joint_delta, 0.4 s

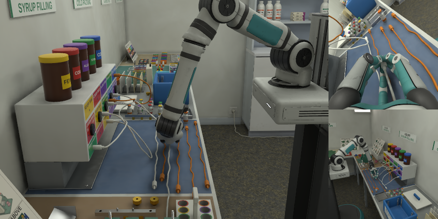R joints -23 54 106 -58 71 -19, 499 -33 852, -3 -88 -48, 2 48 -88, 9, tips 0 -11 146, 10 -4 146, 8 10 146, -9 11 146, -12 -4 147. Torso joints 697. Base. Camera 496 1192 1375, 2 -94 -33, -100 -2 -2

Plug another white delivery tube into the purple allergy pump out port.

R500481509503505492505t500520486i472510477m480475476r518475477l531510475 B500500500
